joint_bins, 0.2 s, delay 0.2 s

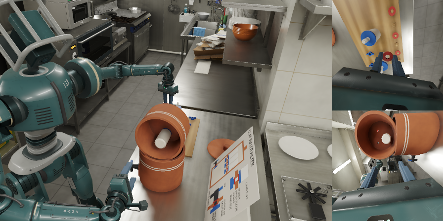R joints 71 31 -91 70 -9 68 -26, 475 0 228, -33 94 -5, 19 1 -98, 60. L joints -44 66 56 97 -107 97 -111, 276 613 170, 5 3 -100, -99 13 -5, 26. Torso joints 488. Base. Camera 923 -566 919, -42 75 -51, 86 51 4

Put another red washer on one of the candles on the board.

128 128 128 129 128 128 128 138 129 151 105 83 147 109 103 2 128 128 128 128
